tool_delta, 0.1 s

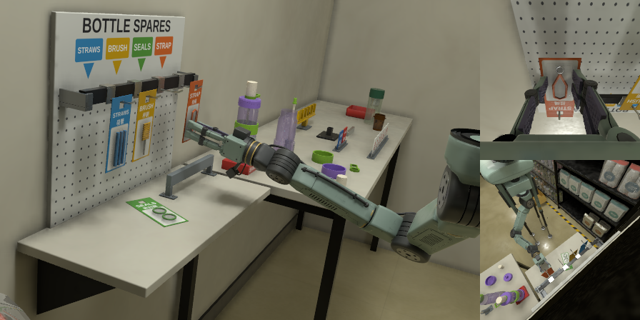R -66 336 1334, -91 -18 38, -39 1 -92, 43. Base. Camera 508, 4 29 96, 99 -13 0

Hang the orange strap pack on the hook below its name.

R507500512500500501496
